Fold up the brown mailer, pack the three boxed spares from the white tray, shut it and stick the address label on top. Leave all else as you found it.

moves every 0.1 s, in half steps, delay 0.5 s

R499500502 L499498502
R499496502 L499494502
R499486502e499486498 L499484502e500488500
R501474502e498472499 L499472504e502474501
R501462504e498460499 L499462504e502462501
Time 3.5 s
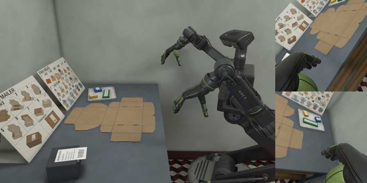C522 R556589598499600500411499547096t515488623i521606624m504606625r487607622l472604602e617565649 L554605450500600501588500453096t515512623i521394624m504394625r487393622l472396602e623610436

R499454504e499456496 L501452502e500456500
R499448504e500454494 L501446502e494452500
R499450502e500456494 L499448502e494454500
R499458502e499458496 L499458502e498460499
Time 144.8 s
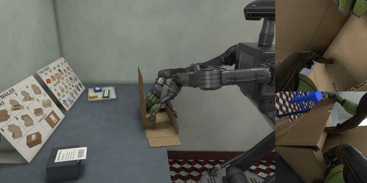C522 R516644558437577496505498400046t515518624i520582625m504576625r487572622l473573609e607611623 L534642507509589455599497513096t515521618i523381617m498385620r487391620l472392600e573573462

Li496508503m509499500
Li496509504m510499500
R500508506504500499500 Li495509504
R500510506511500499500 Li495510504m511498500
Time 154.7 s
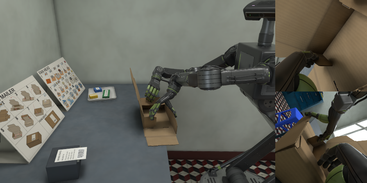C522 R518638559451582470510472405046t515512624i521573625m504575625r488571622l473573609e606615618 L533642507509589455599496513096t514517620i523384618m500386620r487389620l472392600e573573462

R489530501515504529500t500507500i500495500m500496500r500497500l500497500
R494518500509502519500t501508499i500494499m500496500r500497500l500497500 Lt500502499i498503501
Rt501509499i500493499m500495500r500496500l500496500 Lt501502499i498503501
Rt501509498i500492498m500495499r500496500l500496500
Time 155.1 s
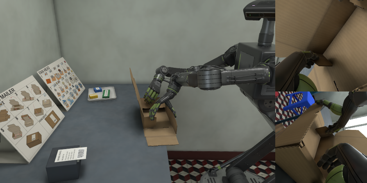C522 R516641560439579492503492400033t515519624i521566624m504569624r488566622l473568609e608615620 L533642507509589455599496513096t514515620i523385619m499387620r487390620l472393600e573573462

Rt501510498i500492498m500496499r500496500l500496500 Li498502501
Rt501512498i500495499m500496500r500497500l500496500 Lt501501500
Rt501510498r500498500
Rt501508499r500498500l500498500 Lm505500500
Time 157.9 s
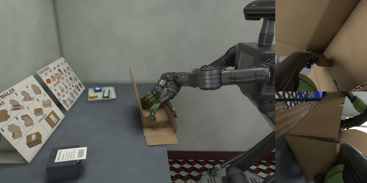C522 R513645563422563499502500400003t513533623i519551624m503552624r488553621l471550609e614620622 L533642507509589455599496512096t515520619i523383618m500384620r487389620l472392600e573573462

Li497506502m506504501
R500542500t508533485i499484492r500497499
Rt504517495i500492497m500496499r500498499l502499500 Li497507503m507505502
Rt500499500i499500500m500501500r500501500l500501500 Li496507503
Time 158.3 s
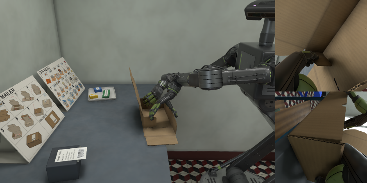C522 R514646563421562499501499400003t511534623i520551625m505552624r488553621l470551609e615620621 L533642507509589455599496513096t515521618i523382618m500382619r487385617l472388597e573573462

Rt501498500i499502500m500502500r500502500l500502500 Lm508505502
Rt502497500i500505500m500505500r500505500l501502499 Li496507503
Rt503493500i500512500m500512501r500512500l502515500 Lm509504501
Rt505493500i500514500r500512500l501514500
Rt504497501i500510501m500508501l503509500 Li495507502m510503501
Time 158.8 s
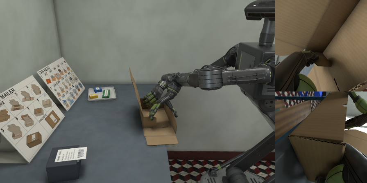C522 R514647563422562499501500400004t509533623i522551625m505552624r488553621l469552610e615621621 L533642507509589455599496513096t515521618i522384618m500384620r487385617l472388597e573573462

Rt502502500l502505500
R499526502t501504500 Lm511502501
R499528502
R499530502t500501501 Li494507503m512502501
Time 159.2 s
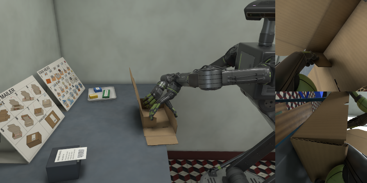C522 R514648563425566499501500400019t511526624i521559625m505561625r488561621l470561610e614620621 L533642507509589455599497513096t515521618i522385619m501386620r487385617l472388597e573573462

R499532502 Lm512502501
R499534502 Li493507503m513502501
R499538502
R499538504500498506500 Li492508502m513502500
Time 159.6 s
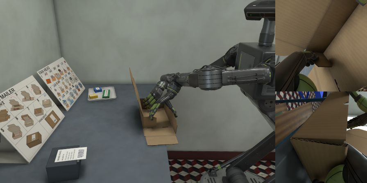C522 R514649563425566499501500400024t515527624i521566626m505566625r488567621l472569610e614620621 L533642507509589456599497513096t515521618i523385619m502386620r487385617l472388597e573573462

hold
Lm513502500
Rt501501499 Li491509502
Lm514502500
hold
Li490509503
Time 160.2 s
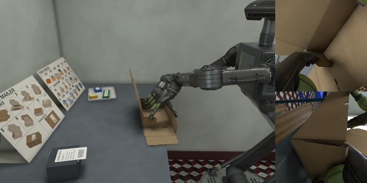C522 R514649562425567500500500400024t515527625i521566626m505566625r488567621l472569610e613620620 L533642507508589456599497513096t515521618i523385619m503386621r487385617l472388597e573573462

R499540504t500499500 Lm514501500
R499544504 Li490510503m515501500
R499548504 Li489510503
R499552504
R501554504 Li489511503
R501558504t500500501
R499560504 Li488511503m515502499
Lm516502499
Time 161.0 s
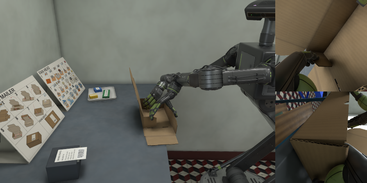C522 R514649562426567500500500400024t515527624i521566626m505566625r488567621l472569610e613620620 L533642506508589456599497513096t515521618i523384619m503385621r487385617l472388597e573573462

Rt500501500 Li488512503
hold
Rt500502500i500498500m499499500l500498500 Li487512503
Ri500494500m499495500r500496500l500494500
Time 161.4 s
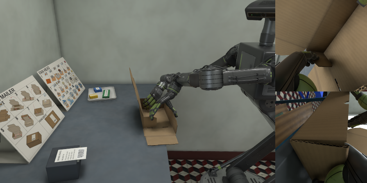C522 R514649562427568500499500400024t515526625i521566626m505566625r488567621l472569610e613620620 L533642506508589456599497513096t515521618i523384619m503385620r487385617l472388597e573573462

Li487513503
Ri500494500m500494500r500496500l500494500 Lm517501500
Ri500494500m500494500r500496500l500494500 Li486513503
Ri500494500m500494500r500496500l500494500
Ri500493500m500494500r500496500l501493500 Li486513502
Ri500494500m500494500r500496500l501494499 Li486514502
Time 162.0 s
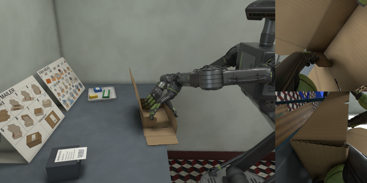C522 R514650562427568500499500400020t515527625i521563626m504563626r488565621l472565610e612620620 L533642506508589456599497513096t515521618i523385619m503385620r487385617l472388597e573573462

Rt500506499i500498499m500500499r500490500l501495499 Li485514502
Rt501512497i500497497m501500498
Rt501518495i500495497m501499498 Li485514503m518502499
Rt502519494i499494497m500497499
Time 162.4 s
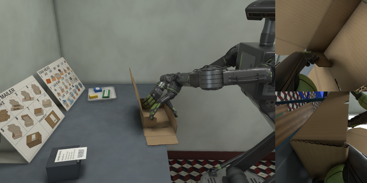C522 R514650562427568500499500400013t515527625i521556626m504556626r488560621l472558610e612620620 L533642506508589456599497513096t515521618i523385619m503385620r487385617l472388597e573573462

Rr501497499
Lm518501499
Ri500495498 Li485515503
Li484515503m519501499
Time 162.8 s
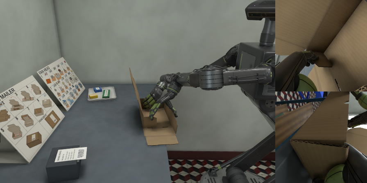C522 R514650562427568501499500400008t515530625i521551624m504553624r487552622l473552609e612620620 L533642506508589456599497513096t515521618i522385618m503385621r487385617l472388597e573573462

hold
hold
Li484515504
Lm520501499
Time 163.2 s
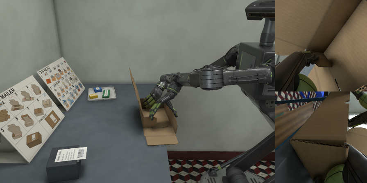C522 R514650563427568501499501400005t515531624i520550624m504552624r488552622l473552609e612620620 L533642506508589456599497513096t515521618i522385619m503385620r487385617l472388597e573573462

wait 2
Li485515503m518502500r500501501l500501500
R501550502t502519494i499494498m501498499 Lt500498501i495508503m506501500r500503502l500503502
R501542502t502520493i499494497 Lt500492503i498508503m502503501
R499532502 L496512501t500486505i499511504m502505501
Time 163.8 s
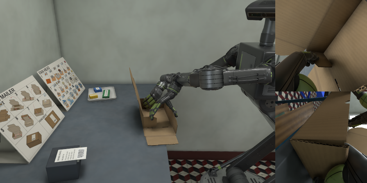C522 R514650563427568502499501400005t515531624i521550624m504552624r488552622l473552609e612620620 L533642507508589456599497513096t515521618i522385620m503385621r487385617l472388597e573573462

R499524502 L494512500t500483504i499513504m503506501r500505503l500504503
R499516502 Lt500491503i499508503m504503501l500504503
R499510502 Lt501500500i498503501m504500500r501504502l500504503
R499508502i500493497 Li498501501
R501510502r500496498
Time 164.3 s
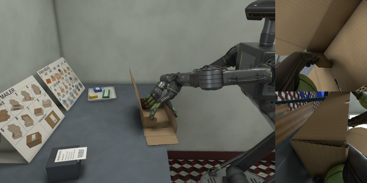C522 R514649563427568501499501400005t515531624i520551624m505552624r488552622l473552609e612620620 L533642507509589456599497513096t515516620i522388621m500387621r487388619l472390598e573573462

R501518502
R502528501t500520493 Lt501499501i498503501m505500501r500501500l500501501
R502536501
R501544502 Lt501498501r500502500
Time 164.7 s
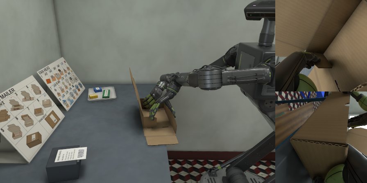C522 R514649563426568501500501400005t516531624i520551624m505552624r488552622l473552609e613620620 L532642507509589456599496513096t514514620i523391622m499390621r487392621l472394601e573573462

R501552502 Li498504502m505502502
R501558502
R501560502 Lt500498501i498505502r500501500
Lt500497501i498505502m505504502l499500500
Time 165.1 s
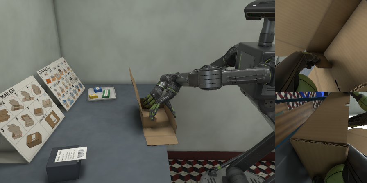C522 R514649563426567501499501400005t517531624i520550624m505552624r487552622l473552609e613620620 L532642507509589455599496513096t514514621i523391622m499389621r487393621l472396602e573573462

Lt500499501r500501500
Lt500501500i498504501
Rt501515495i500495498r501498499 Li498503501m505504501l500499500
Rt500505499i500498500m500499500r500499500 Lt500501499m505503501
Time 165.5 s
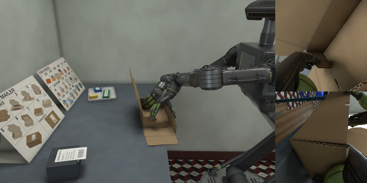C522 R514649563426567502499501400005t516531624i520550624m505552624r487552622l473552609e613620620 L533642507509589456599496513096t515513621i523391623m499387622r487395621l472397603e573573462

Rt500499500i500501500m500501500r500501500l500501500 Li498500500
Rt500497500i500503500m500504500r500503500l500504500 Lt500501500
Rt500496500i500506500m500506500r500504500l500506500 Lt500501500
Rt500486500i500521501m500517501r500519500l499520501
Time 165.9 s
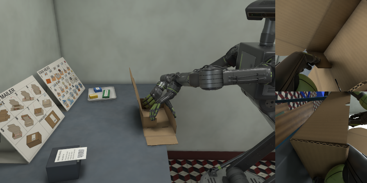C522 R514649563426568502499501400005t516531624i520550624m505552624r487551622l473552609e612620620 L533642506509589455599496513096t515514621i523393624m499387622r487396621l472399604e573573462

Rt500485499r500516500l499516501
Rt500486499i500515501m500514501r501511499
Rt500492499r500508499l500508499
Ri501502500m499504500
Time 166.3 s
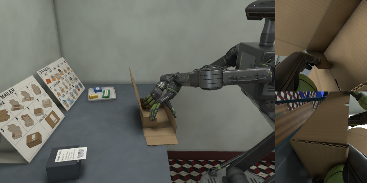C522 R514650562427568501499500400010t515528624i520552624m505554624r487554622l473554609e612620620 L533642506509589455599496513096t515516620i523392623m499388622r487396621l472398603e573573462

Rt500499500r500504500
Rt500502500
R501554504t500504500
R501542504t500504501
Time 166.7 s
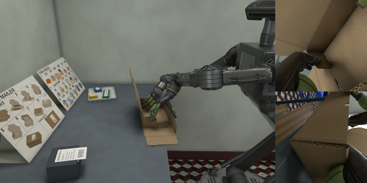C522 R514650562427568501499500400045t515512624i520573625m505571625r488570621l472571610e612620619 L533642506509589455599496513096t515517620i523392623m499388622r487396621l472398603e573573462

R501526504t500504501
R501512504t500504501
R501496504t500504500
R501484502
R502474501
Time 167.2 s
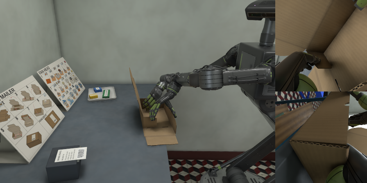C522 R514650562427569501499501400046t515513624i521574625m504574625r488575621l472577609e612620620 L532642506509589455599496513096t515517620i523392623m499388622r487396621l472398603e573573462

R503480497t500502500
hold
hold
hold
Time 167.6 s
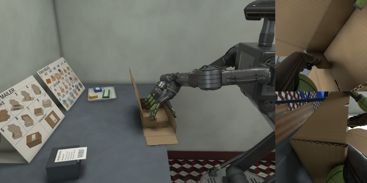C522 R513648563425566500500501400042t515517624i521574625m504574625r488575621l472577609e613620621 L532642507509589455599497512096t514517620i523392624m499389622r487396621l472398603e573573462

R499500504t500504500i500497500m500497500r500497500l500497500 L501508496m505501501
R495500509t500509499i500496500 L501506496t501500500i498499499m505501500r500498499l500498499
R495500511t500503500i499500500 Lt501502499i498494496m505499499r500493498l500494496
R495500511t500510498i499494499m500498499r500496500l500496500 L501506496m505498499r500490496l501493496
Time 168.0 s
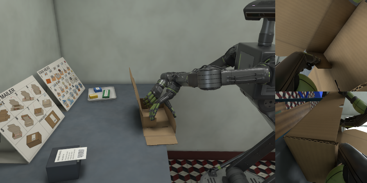C522 R514645563423564499501500400040t515519624i521574625m504574625r488575621l472577609e614619622 L532642507509589455599497512096t514517620i523392624m499389622r487396621l472398603e573573462

Rt499498501i500498500m501500500r500500501l501500500 Lt501502499i498493496m505498499l501496497
R500500500m500501500r500501500l500501500 Li498492495m506500500l500496497
R500508500 Li498491494m505501501l499497498
R501520498 Li498491493m505502501
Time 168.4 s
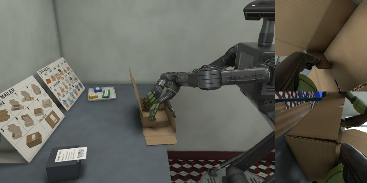C522 R513645564423564499502500400033t516524624i521573625m504571625r488572621l472574609e614619622 L532642507509589455599496512096t514517620i523393624m499389622r487395621l472396603e573573462

R502524499i500498500 Li497492493m506503501
R502526501 Li497493493m506504501
R502534501 Li497497496m507504501
R501542502 Li496500499m507504502
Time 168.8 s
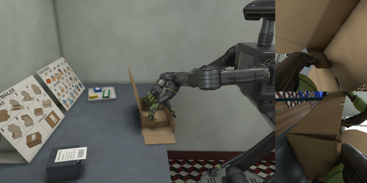C522 R512646565423564499501500400033t515524625i521572626m504571625r488572622l473574609e614619622 L532642507510589455599496513096t515520619i523388622m500384620r487386617l472390599e573573462

R501550504 Li496502501m507504502
R503556505 Li495504503m507505502
R503556505 Li494505504
Li494507504m507506502
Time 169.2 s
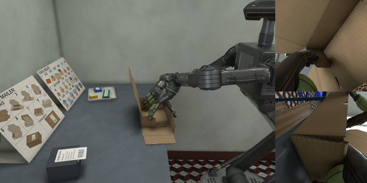C522 R512648565424565499501499400033t515523625i521571626m504572625r488572621l472574609e613620621 L532642507510589455599495512096t515520619i523380615m501384620r487386617l472389597e573573462

Rt501499499 Li493508504
R500552506 Li493509504m507506501
R500550506t501501499m500496500r500496500l500496500 Li492510505m507506501
R501538504t501514497i500492498m500497499r500494500l500494500 Li492511505
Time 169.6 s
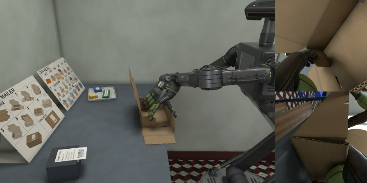C522 R512649564426567500500499400033t515523625i521571626m504572625r488572621l472574609e612619620 L532642506510589456599495512096t516520619i524380615m503384620r487386617l472389597e573573462

R499522502499496510500t502528492i500485496m500494498 Li492512505
R500508500499496510500t503536486i499479494m501493497 Li492512504m508504501
R501494498499498510500t503529488i499484495 L502508499i492512504
R500480494498498508500t502525490i499489497m500496500r500497500l500497500 L501506496i491511504m509500500
